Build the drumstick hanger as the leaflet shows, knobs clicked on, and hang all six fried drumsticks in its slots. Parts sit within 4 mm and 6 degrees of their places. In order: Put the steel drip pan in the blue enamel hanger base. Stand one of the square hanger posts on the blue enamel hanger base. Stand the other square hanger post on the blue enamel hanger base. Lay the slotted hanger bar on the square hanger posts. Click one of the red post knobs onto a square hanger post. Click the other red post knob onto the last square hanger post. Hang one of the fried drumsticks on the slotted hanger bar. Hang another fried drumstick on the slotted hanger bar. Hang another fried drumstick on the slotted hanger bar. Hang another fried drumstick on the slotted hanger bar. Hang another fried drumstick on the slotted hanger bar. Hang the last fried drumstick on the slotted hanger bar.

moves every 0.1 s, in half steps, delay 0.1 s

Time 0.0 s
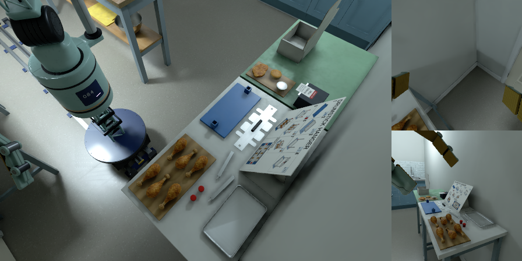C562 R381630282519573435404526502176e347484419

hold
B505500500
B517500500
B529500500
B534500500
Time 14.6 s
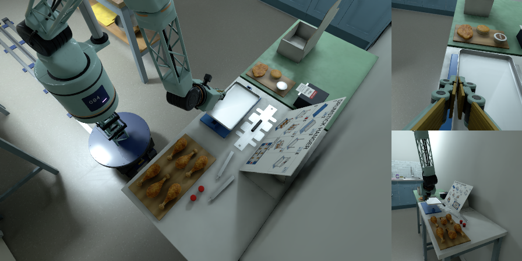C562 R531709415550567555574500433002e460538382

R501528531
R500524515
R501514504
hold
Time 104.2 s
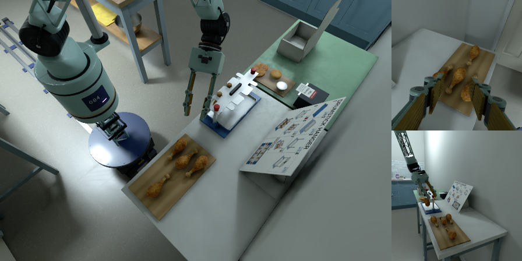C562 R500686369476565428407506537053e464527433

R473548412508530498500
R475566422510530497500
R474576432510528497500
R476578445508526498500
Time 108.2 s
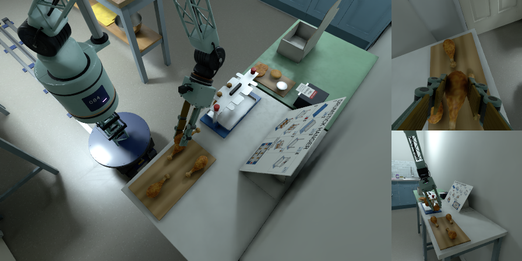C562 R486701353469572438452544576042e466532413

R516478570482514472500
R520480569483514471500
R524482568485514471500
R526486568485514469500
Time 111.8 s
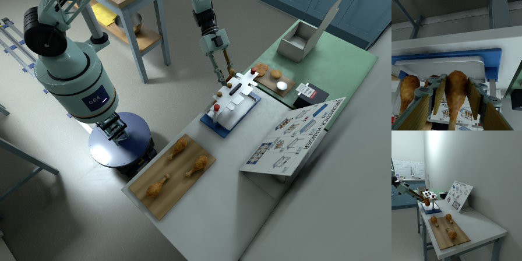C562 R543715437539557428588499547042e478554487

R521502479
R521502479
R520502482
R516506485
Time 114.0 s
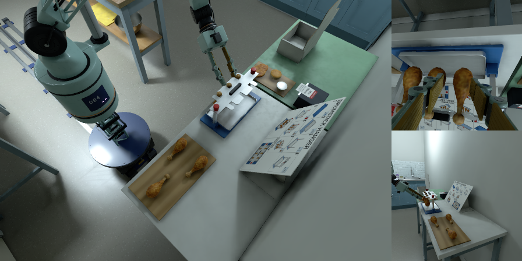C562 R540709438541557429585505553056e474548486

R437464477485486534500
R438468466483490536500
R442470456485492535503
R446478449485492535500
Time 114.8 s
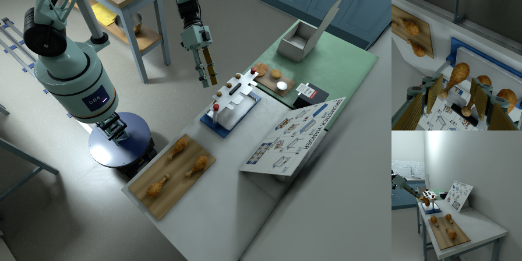C562 R514697420528560425555554563059e464532474

R460500433490492536500
R459502431492492538500
R461504430492492538500
R465506429494492537500
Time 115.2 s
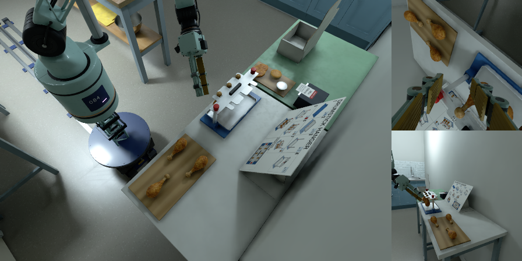C562 R507697407519560423536569563059e465531466

R467510428494492537500
R466510426496492537500
R467512428496492537500
R468512426498492536500
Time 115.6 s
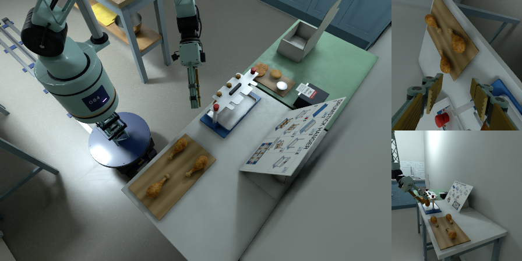C562 R500699391508561421511578562059e468532455

R468512426500492535500
R468512424502492537500
R468512424502492537500
R467512422504492536500
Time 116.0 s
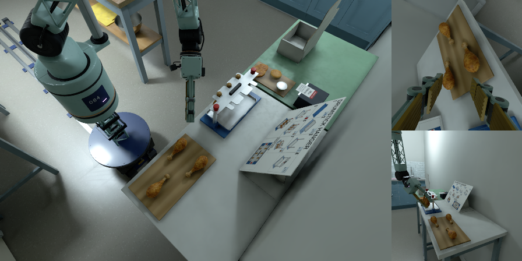C562 R493702375496562421485578561059e471534441

R465512423506492536500
R465512423508492535500
R465514423508492535500
R463512423508490535500
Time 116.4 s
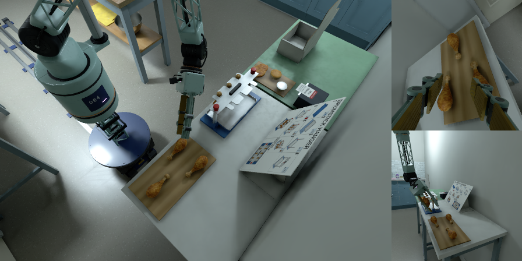C562 R486704358484563424461567563059e472537426

R463510421509490533500
R463510423511490532500
R463510423514490533500
R461510424516490533500
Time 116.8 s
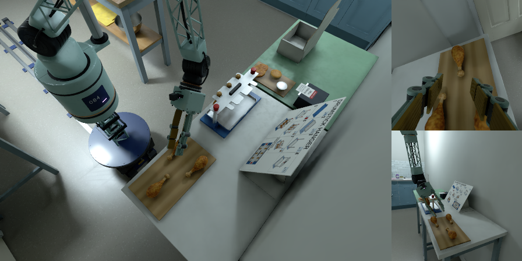C562 R479707341473563427442549564059e472539410

R459510424517490530500
R458510427517490529500
R459510429517490529500
R458514435518492528500
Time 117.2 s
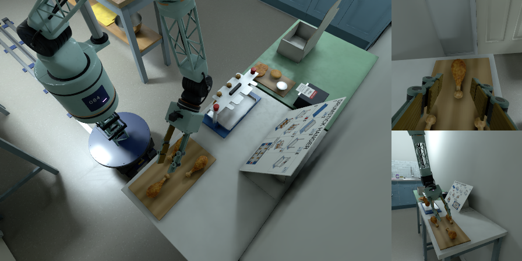C562 R470709324462564433428525565059e469542394

R462520440517496524500
R469526451511498518500
R474530460505498511500
R480528474502498506500
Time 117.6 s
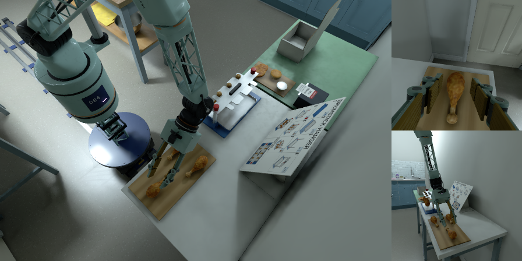C562 R462714310452565441423501564059e468549377

R490522486
R496510495
R498504499
hold
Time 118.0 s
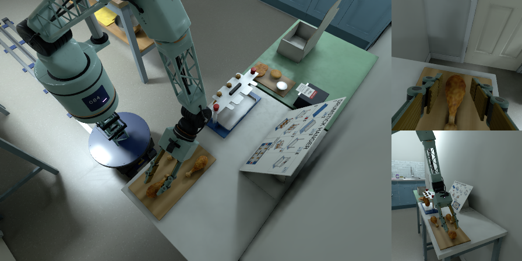C562 R460718307451564441423500564059e469552375

R500500500500500500500
hold
hold
R497512497
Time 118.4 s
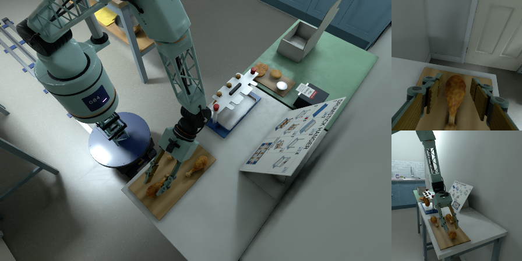C562 R460718307451564441423500564059e469552375

R493524491
R490536488
R488536489
R491532490
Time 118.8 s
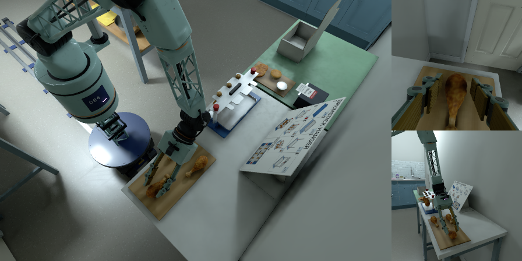C562 R458723306451564441423500564059e470556373

R494522493
R497510497
hold
hold
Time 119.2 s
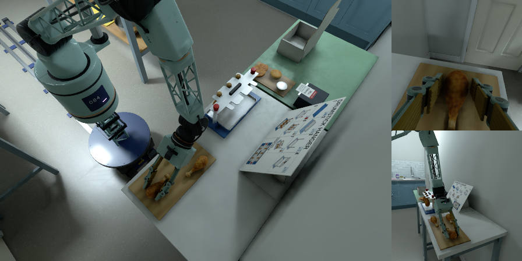C562 R457728304451564441423500564059e471560370

R500500500500500500477
R500500500
hold
hold
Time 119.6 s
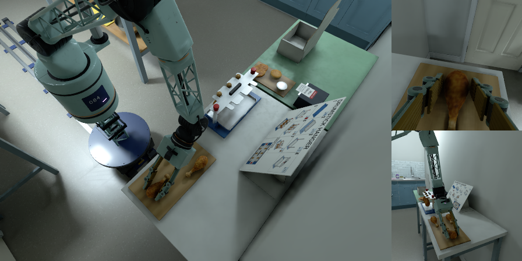C562 R457728304451564441423500564053e471560370

hold
hold
hold
hold
R502484501500500500492
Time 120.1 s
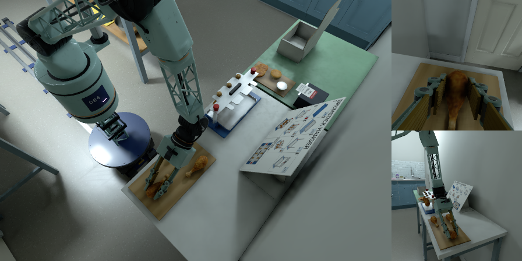C562 R457728304451564441423500564042e471560370

R506466505
R517448514504498499500
R530438525508498498500
R551442541516494499500
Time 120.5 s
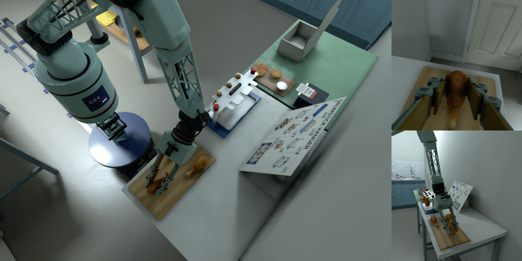C562 R459720306452565441422499562042e469554373

R571452552527490499500
R581464558532486497500
R586472561534484494500
R588472560536484494500
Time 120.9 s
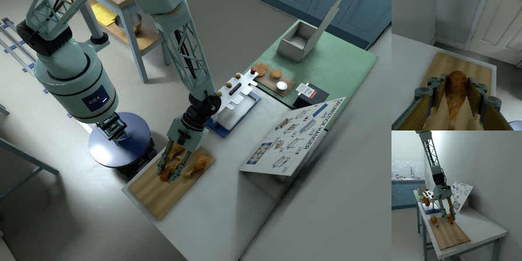C562 R474710318458575450417489554042e464541382

R589472557538484493500
R588470554538486493500
R590468553538484493500
R590468551538484493500
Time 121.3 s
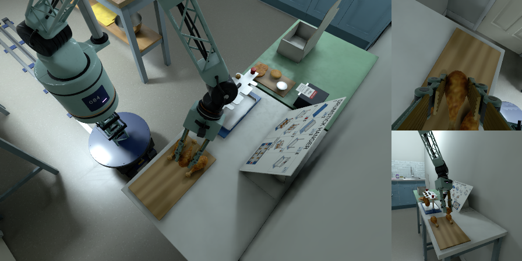C562 R493704330465587465411480540042e460535389

R590466551538484493500
R590466551538484493500
R590466551538484493500
R592466551538484493500
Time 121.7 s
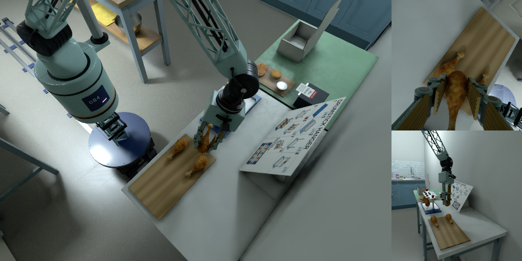C562 R511696342470594484406474522042e460534390

R592466551538486493500
R592468553538486493500
R590472553538484493500
R589476557538484493500
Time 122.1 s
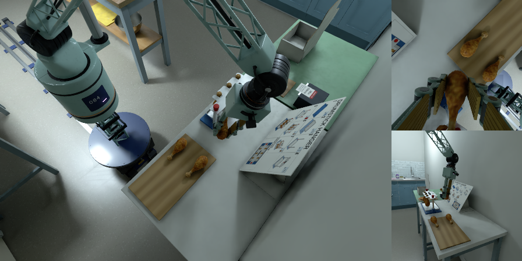C562 R530689353473596505404472504042e464538389

R590484559540484493500
R589494564540484495500
R585504565538486495500
R583518570538486495500
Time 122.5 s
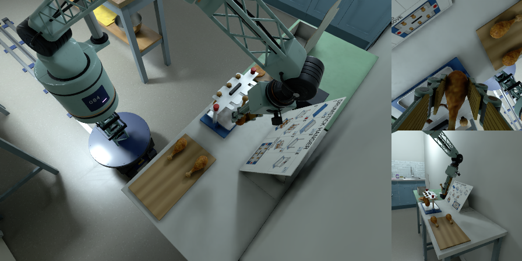C562 R548685367473593525404476485042e473551387

R575530572540486493500
R565550573540486493500
R554562572540486493500
R546570574540486493500
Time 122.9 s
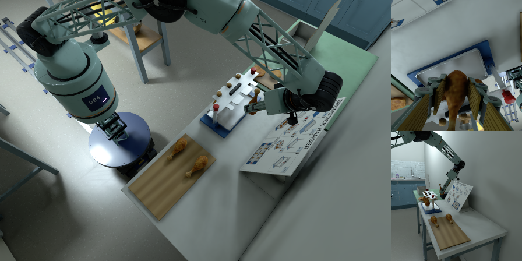C562 R563692382470585544407484468042e486571385

R539572572538486495500
R534568567534488496500
R529562564530492496500
R523548558522494496500
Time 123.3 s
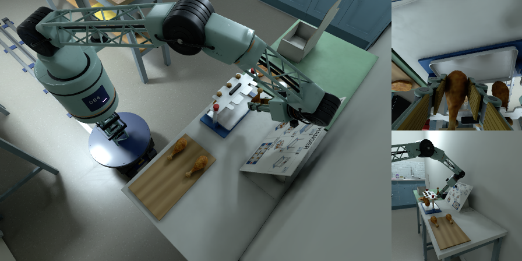C562 R571706397466573559411495455042e497597385

R516536549513498496500
R511524537
R503514526504502499500
R502506514
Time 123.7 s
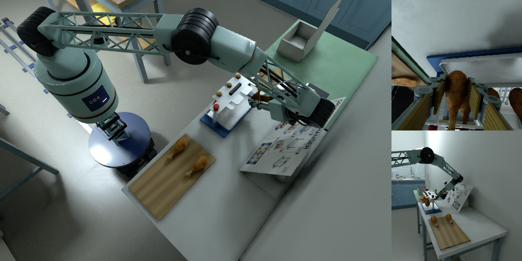C562 R574713407465568564412500453042e501608388

hold
hold
hold
R491500507
R483500513500498500500
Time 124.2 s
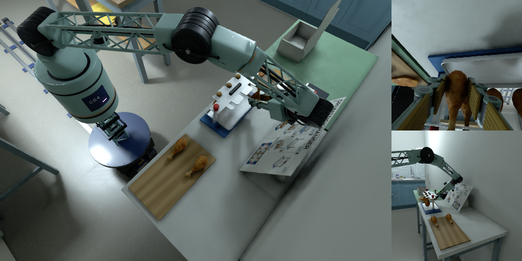C562 R574714408466568565412500453042e501608388

R478500519
R478500519
R478500519
R478502519
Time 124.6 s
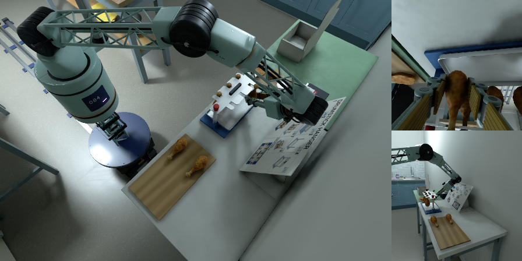C562 R570714411465567565412501453042e500602390

R484504515
R489506512500500500500
R495506506
hold
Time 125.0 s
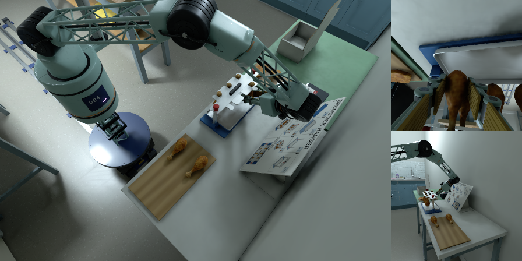C562 R566715415466568565412501453042e499597391

R499500498
hold
R500500500500500500514
R500500500
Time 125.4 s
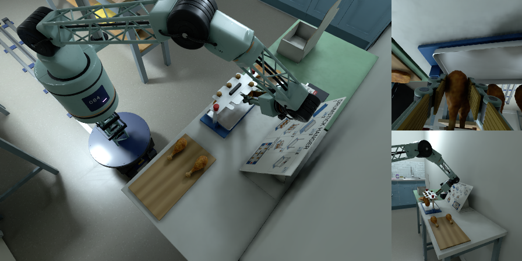C562 R566715415465567565412501453042e499597391

hold
hold
hold
hold
R505492488
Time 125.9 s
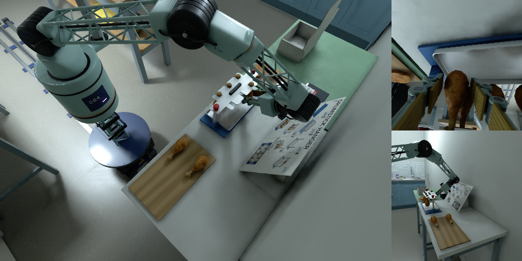C562 R566715415465567565412501453056e499597391

R511484474
R515474452501504498500
R513472438500512494500
R499476425504524493500
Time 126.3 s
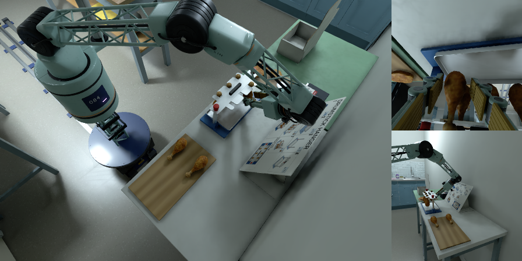C562 R568712408467568566411502454056e498598388

R481486418506532492503
R459502414508536491500
R441508417509538495500
R429510421510538497500
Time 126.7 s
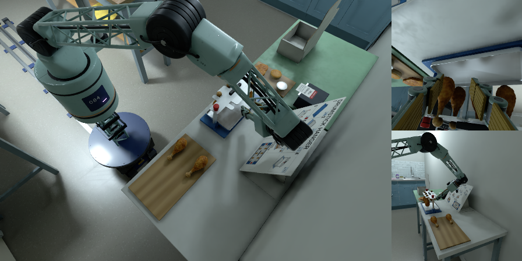C562 R563710391487566574403508476059e489589374

R426506424508536500500
R425500426506536500500
R425500426505536503500
R423496427503536503500
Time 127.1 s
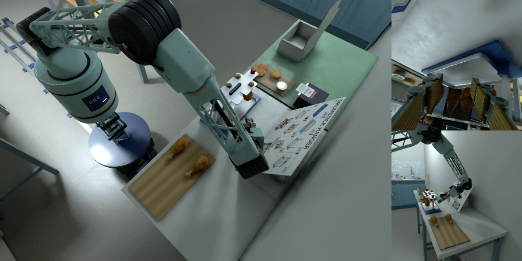C562 R548711374510560579401510505059e474577356

R425494428503534503500
R424494430501534504500
R425498428500534506500
R421496429500534506500
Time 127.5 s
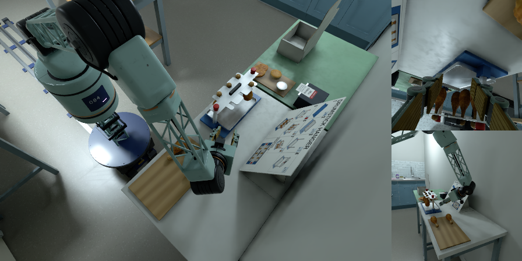C562 R532710358531558576406508533059e457567343

R423498427500534506500
R423500427498534507500
R423502428496534507500
R429508435496532509500
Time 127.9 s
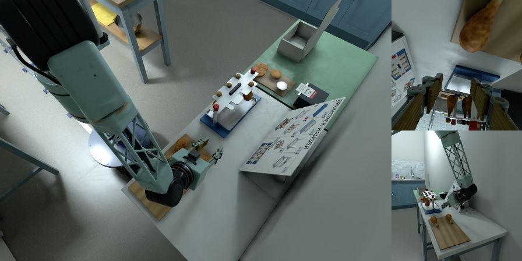C562 R515710342549559565418505557059e440558334

R437512441498528509500
R454524455500520508500
R469532472500514508500
R488534487
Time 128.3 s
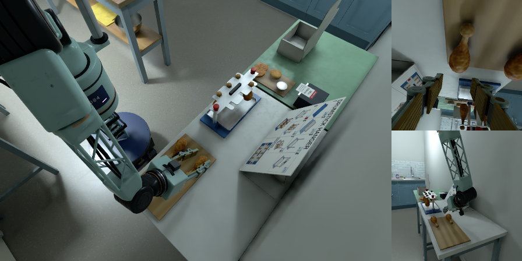C562 R503714331558561554431501572059e427555327

R500526500499502504500
hold
R502504501
hold
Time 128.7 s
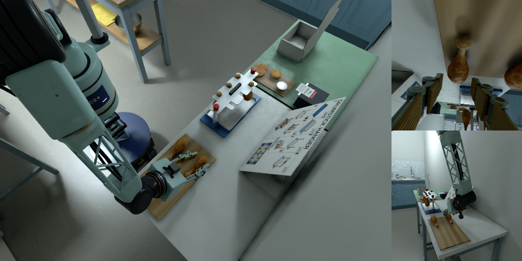C562 R503718330557562553432500574059e428558325

hold
R504512505
R507524509
R511536509
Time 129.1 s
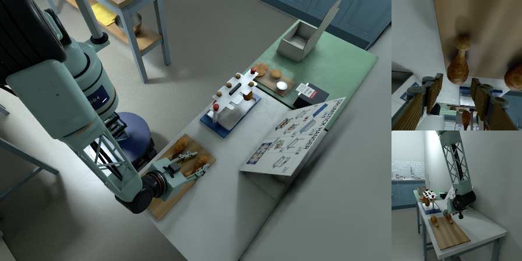C562 R503720331557563553432500574059e428558325

R511538509
R509532510
R509522508
R503510503
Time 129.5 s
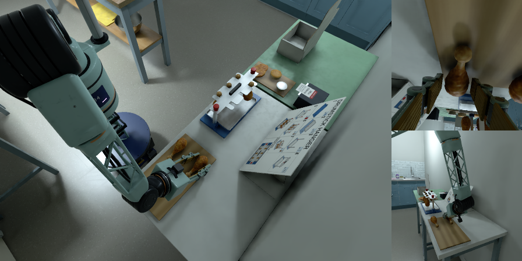C562 R505727333557562553432499573059e432564323

hold
hold
R500500500500500500477
hold
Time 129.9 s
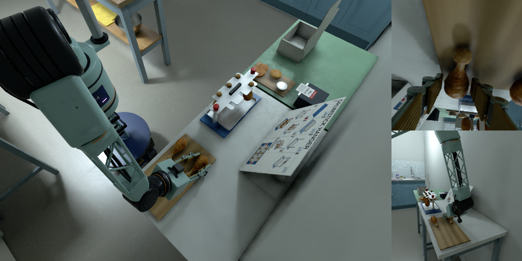C562 R506728333557563553432500574059e433565323

hold
hold
hold
hold
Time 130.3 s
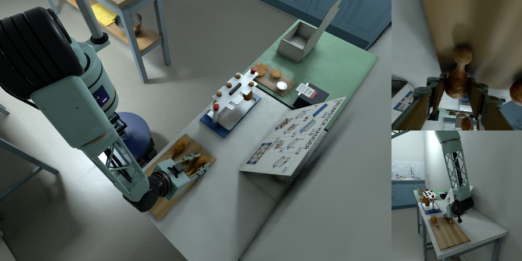C562 R506728333557563553432500574044e433565323

hold
hold
R500484500498500501491
R502468501500502500500
R504448505504502505500
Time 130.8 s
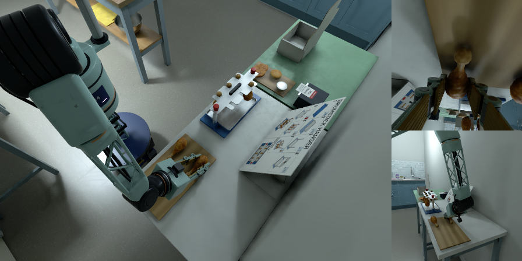C562 R506726333558563553433500574042e432564324

R506440507512502511500
R507440509518504518500
R511450509523508522500
R514456513526510526500
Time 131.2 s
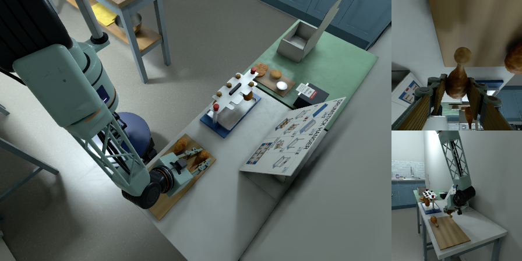C562 R507714334553564556436487576042e431555329

R517460516524508526500
R520462519522508527500
R527468521520510527500
R528474525520510527500
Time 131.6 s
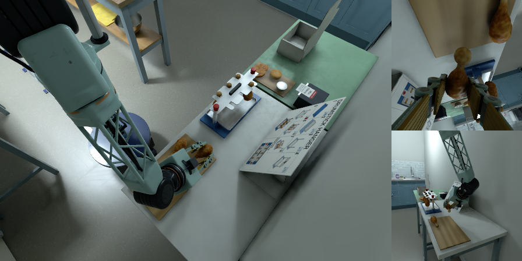C562 R511705338544565563448462576042e434551334

R531480528521510529500
R534488532519510530500
R534492532517510530500
R534498532515512531500
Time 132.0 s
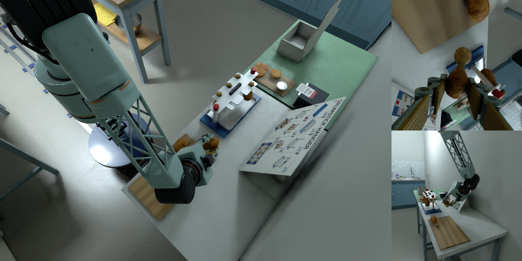C562 R517702344533565568465441573042e440552339

R536500531513512532500
R537504533513512532500
R535506534511510532500
R534508532511512530500
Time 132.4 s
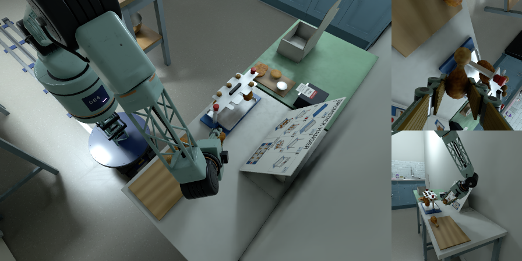C562 R525702351523566572488429569042e449556344

R534508532509512531500
R534510532507512533500
R534514532506512534500
R534514530506512534500
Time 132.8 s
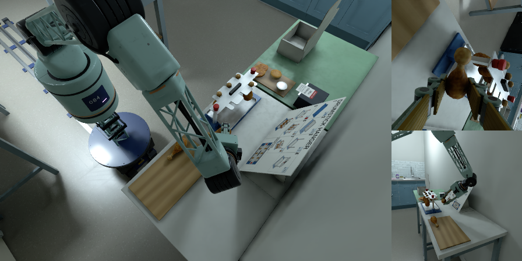C562 R532704358512566574512425565042e458562348

R534514530503512532500
R534514532503512532500
R535512534501512533500
R534512532499512534500
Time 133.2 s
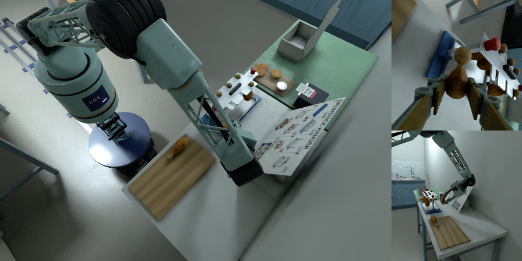C562 R539707365501567574536431562042e467569353

R534512532499514534500
R534512532497514534500
R534512532497512532500
R536510531495512533500
